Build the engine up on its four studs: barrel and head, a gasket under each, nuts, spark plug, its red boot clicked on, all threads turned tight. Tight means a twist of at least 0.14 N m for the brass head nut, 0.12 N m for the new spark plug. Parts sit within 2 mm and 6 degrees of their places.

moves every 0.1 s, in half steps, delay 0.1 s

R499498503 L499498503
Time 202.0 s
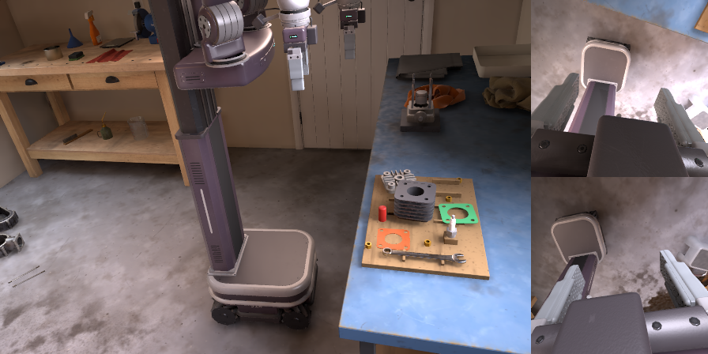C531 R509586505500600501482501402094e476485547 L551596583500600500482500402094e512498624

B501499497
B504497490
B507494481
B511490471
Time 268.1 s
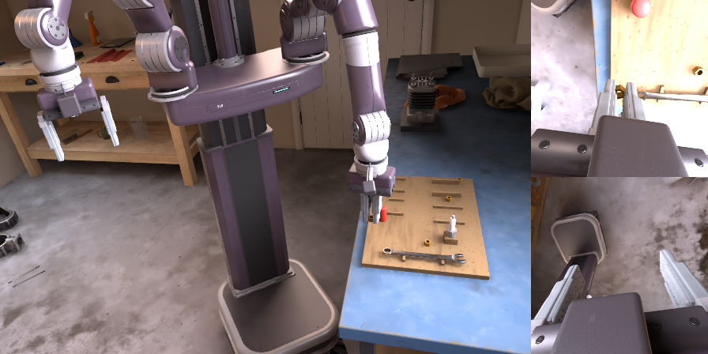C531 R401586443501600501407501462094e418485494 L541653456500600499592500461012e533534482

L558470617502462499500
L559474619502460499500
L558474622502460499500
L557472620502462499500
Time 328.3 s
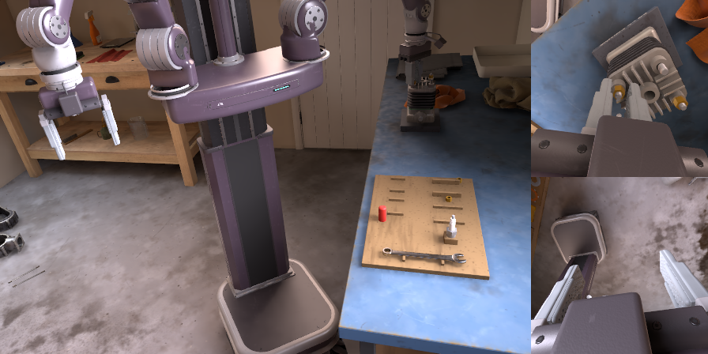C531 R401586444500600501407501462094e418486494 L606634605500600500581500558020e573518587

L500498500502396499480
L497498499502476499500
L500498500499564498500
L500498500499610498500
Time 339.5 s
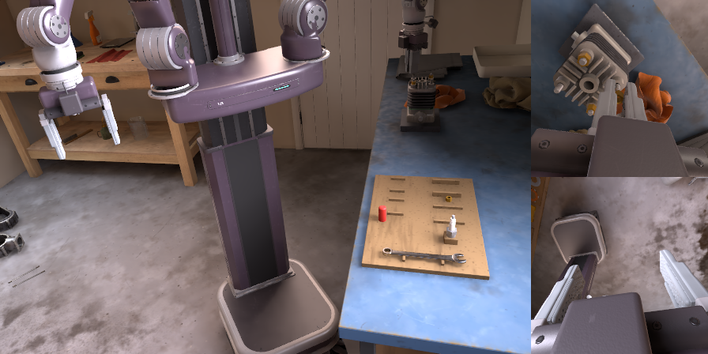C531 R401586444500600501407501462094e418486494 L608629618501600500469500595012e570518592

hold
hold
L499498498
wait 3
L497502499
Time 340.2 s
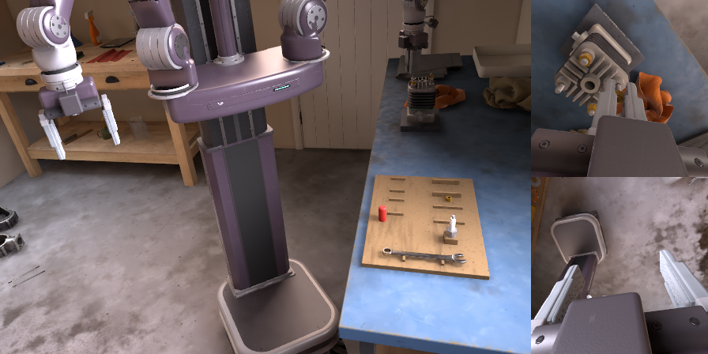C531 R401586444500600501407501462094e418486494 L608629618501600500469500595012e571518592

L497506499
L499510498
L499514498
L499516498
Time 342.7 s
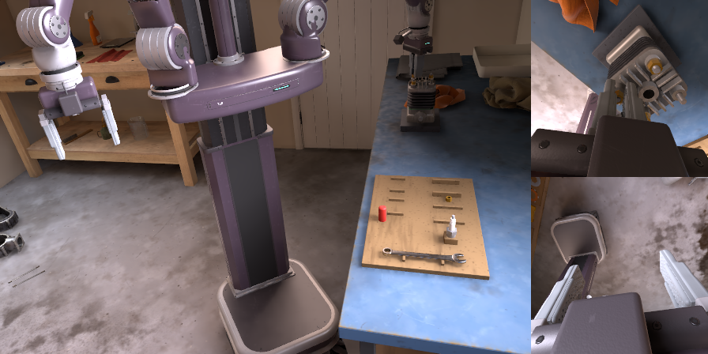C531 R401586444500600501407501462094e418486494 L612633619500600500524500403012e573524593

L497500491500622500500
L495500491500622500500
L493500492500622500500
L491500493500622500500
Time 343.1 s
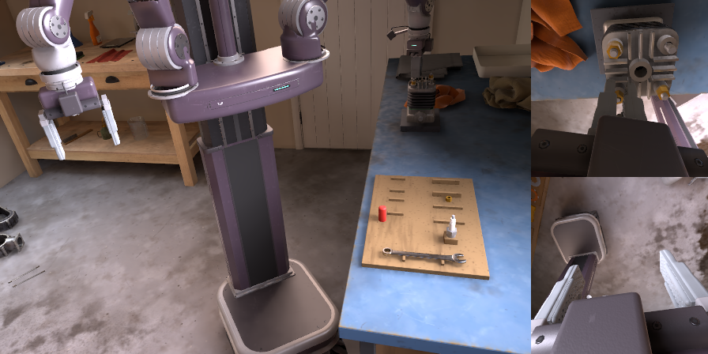C531 R401586444500600501407501462094e418486494 L612633617500600500440501420012e573523592

L492500494500622500500
L490500497500620500500
L489500498500620500500
L490500501500622500500
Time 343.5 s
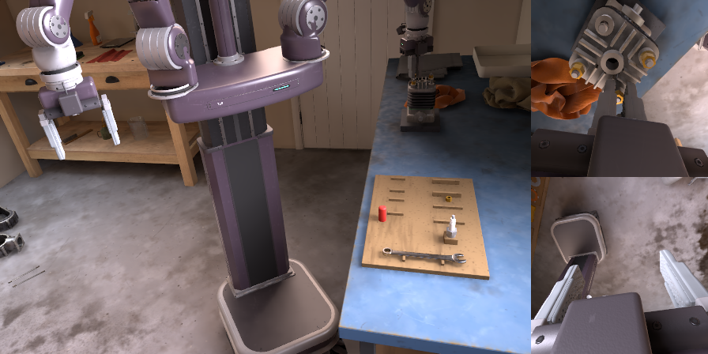C531 R401586444500600501407501462094e418486494 L610633616501600500400501496012e573522592

L490500501500614500500
L494500500500572500500
L496498499501528502500
hold
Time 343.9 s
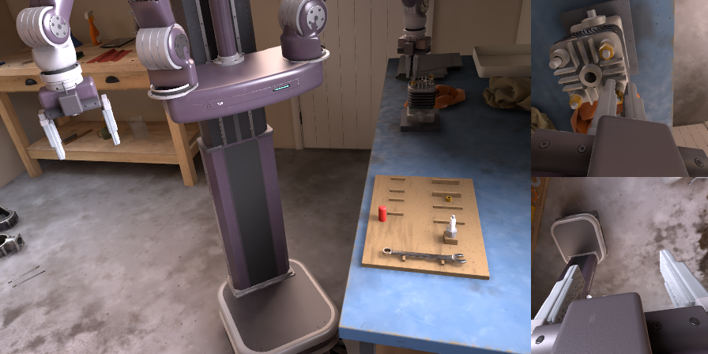C531 R401586444500600501407501462094e418486494 L609633617501600500424501565012e572522592

hold
L501498497500450500510
L505498496500402500508
L508498497500382500500
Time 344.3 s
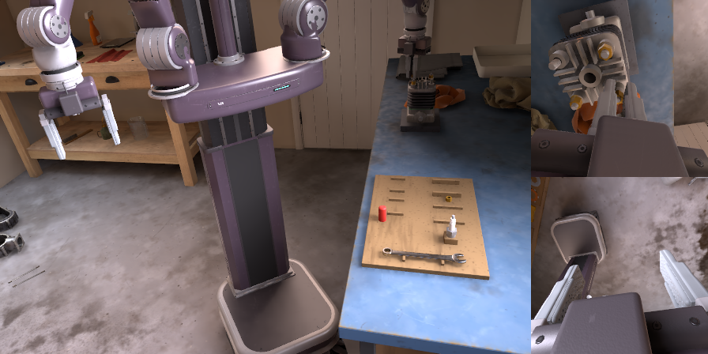C531 R401586444500600501407501462094e418486494 L609633617500600500417500556017e572522592

L508498499500382500500
L507500502500380500500
L506500504500380500500
L504498505500380500500
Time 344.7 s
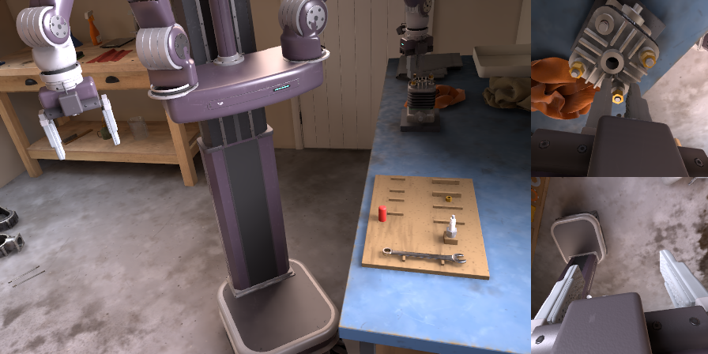C531 R401586444500600501407501462094e418486494 L611633616500600500403500474020e573523592

L502496506500380500500
L499498504500380500500
L499498504500380500500
L499498503500380500500
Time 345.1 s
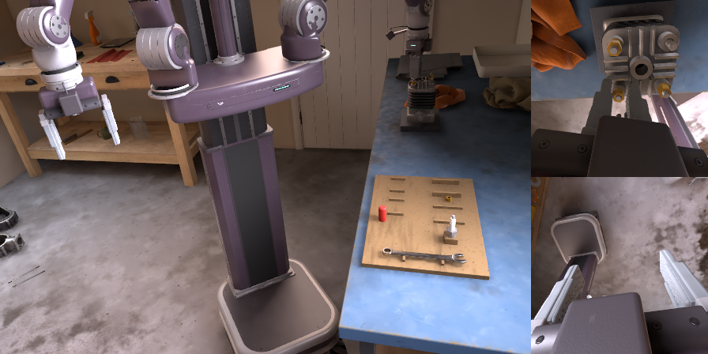C531 R401586444500600501407501462094e418486494 L611633618500600500458500409020e573524593

L497498503500380500500
L495498504500380500500
L495498504500380500500
L494498502500380500500
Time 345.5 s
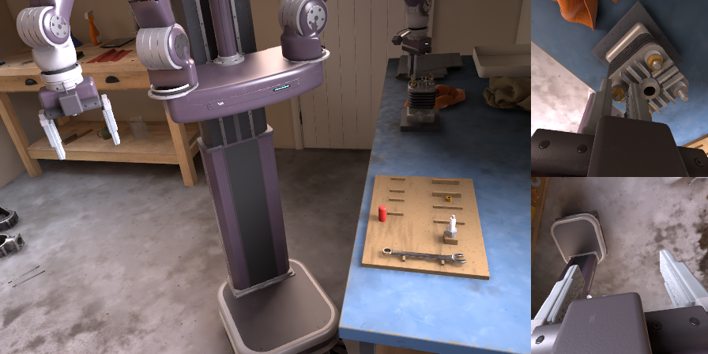C531 R401586444500600501407501462094e418486494 L611633619500600500543500410020e573524593

L496498499500382500500
L495498498500382500500
L495498498500380500500
Re500502500 L497498497500380500500e503492503
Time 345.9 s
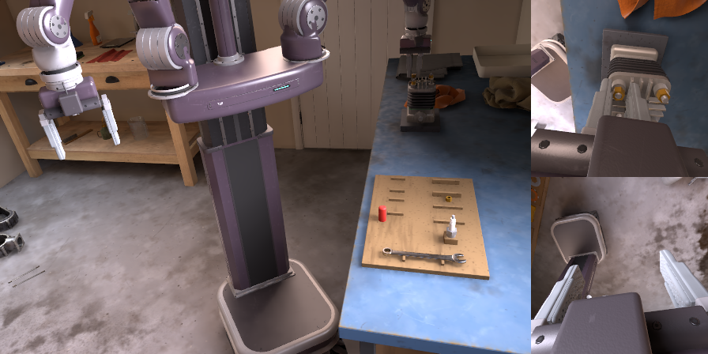C531 R401586444500600501407501462094e418486494 L610633619500600500597500474020e572524593

L497498497500380500500
L499498496500380500500
L499498498500380500500
L499498498500380500500
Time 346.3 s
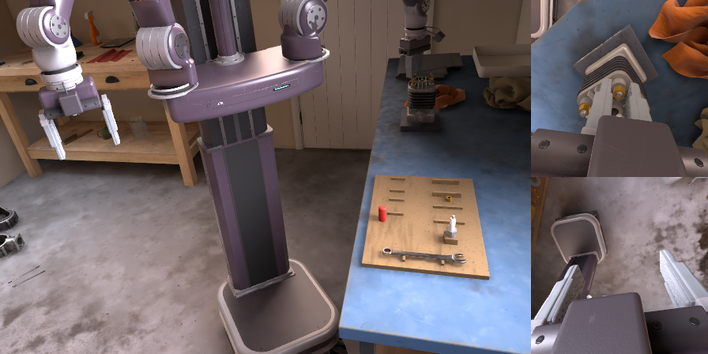C531 R401586444500600501407501462094e418486494 L610633619500600500582500558020e573523594

L499498498500396500480
L499498498502478499500
L499498498502566499500
L499498498500612500500
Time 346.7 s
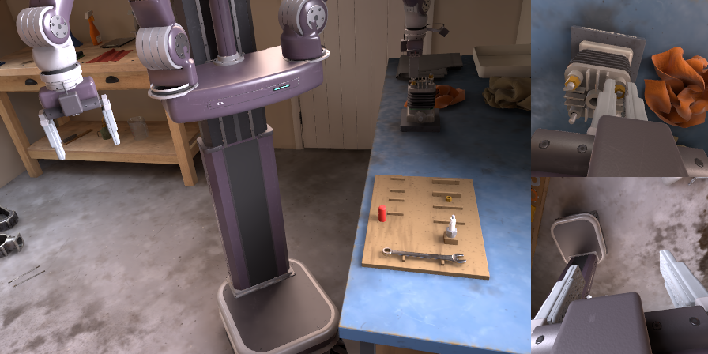C531 R401586444500600501407501462094e418486494 L610633618501600500535500594012e573523593

L499498498500620500500
L499498498500620500500
L499498498500620500500
L499498498500620500500
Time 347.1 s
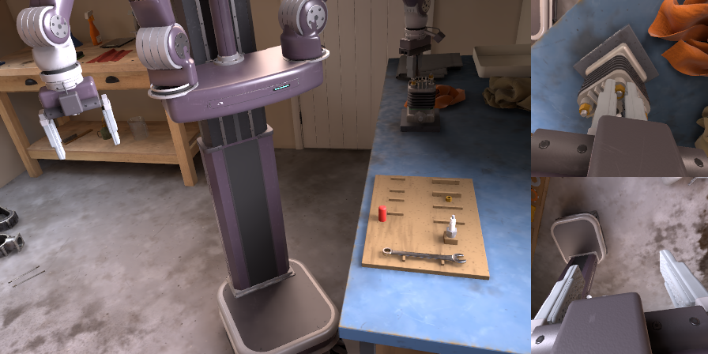C531 R401586444500600501407501462094e418486494 L610633618500600500593500537012e573523593

L499498498500620500500
L499498498500620500500
L499498498500620500500
L499498498500620500500
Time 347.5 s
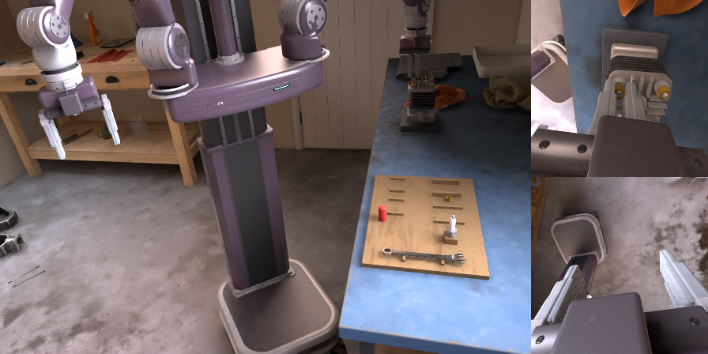C531 R401586444500600501407501462094e418486494 L610633618500600500588500452012e573523593

L499498498500620500500
L499498498500620500500
L497498499500620500500
L497498499500620500500
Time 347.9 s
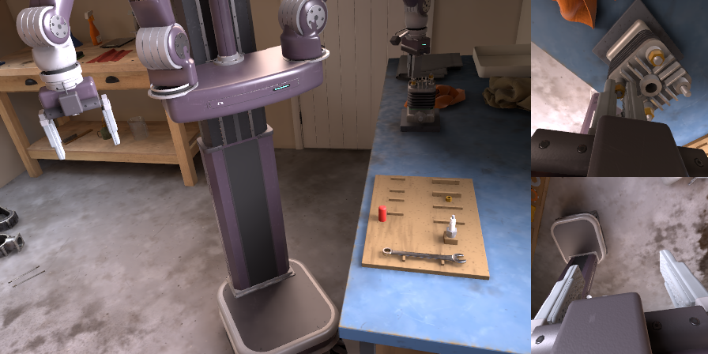C531 R401586444500600501407501462094e418486494 L610633618500600500520500402012e573523593

L497498499500620500500
L497498499500620500500
L497498499500620500500
L499498498500620500500
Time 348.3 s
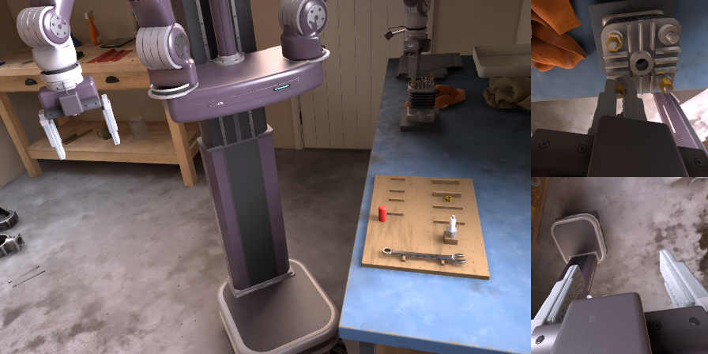C531 R401586444500600501407501462094e418486494 L610633618500600500437500422012e573523593

L499498498500620500500
L499498498500620500500
L497498499500620500500
L497498499500620500500
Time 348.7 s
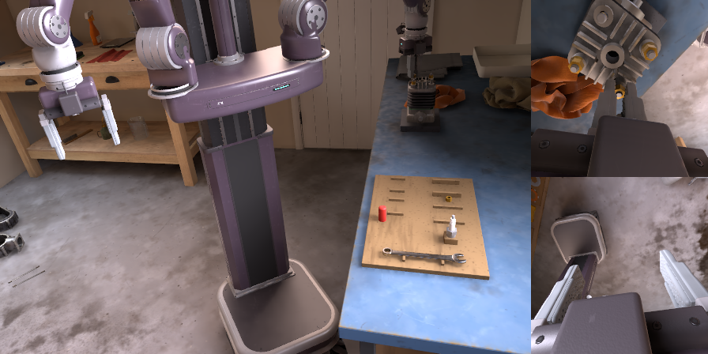C531 R401586444500600501407501462094e418486494 L610633618500600500400500498012e573523593

L499498498500612500500
L499498498500572500500
L499498498500528500500
hold
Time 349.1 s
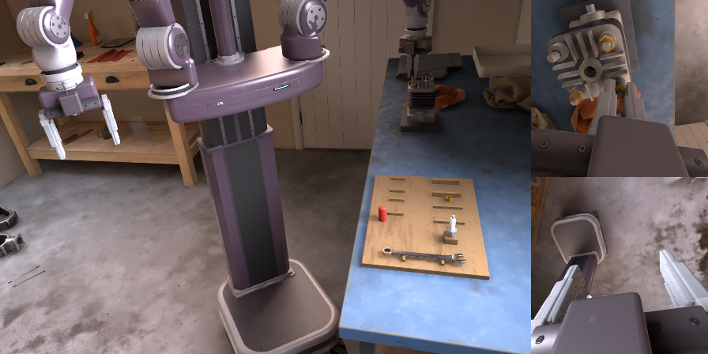C531 R401586444500600501407501462094e418486494 L610634618500600500425500566012e573523593

hold
L499498498500452500510
L499498498500402500508
L497498499500382500500
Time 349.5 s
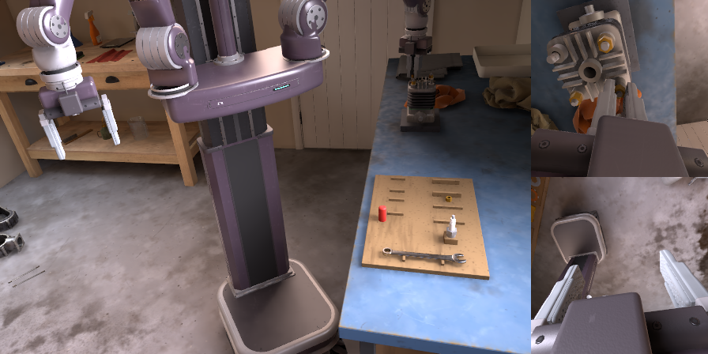C531 R401586444500600501407501462094e418486494 L610634618500600500419500558022e573523593

L498498501500380500500
L498498501500380500500
L499498498500380500500
L499498498500380500500
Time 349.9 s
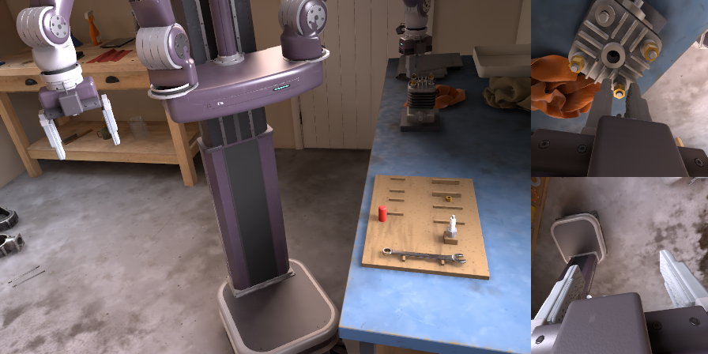C531 R401586444500600501407501462094e418486494 L610634618500600500403500475020e572523593

L499498498500380500500
L497498499500380500500
L497498499500380500500
L497498499500380500500
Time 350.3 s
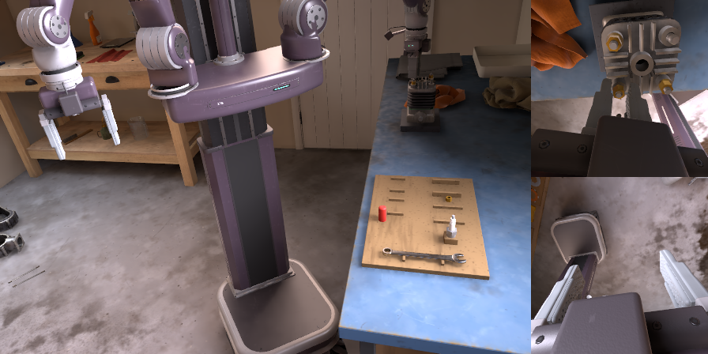C531 R401586444500600501407501462094e418486494 L610634618500600500457500410020e572523593

L500498500500382500500
L500498500500382500500
L499498498500380500500
L497498499500380500500
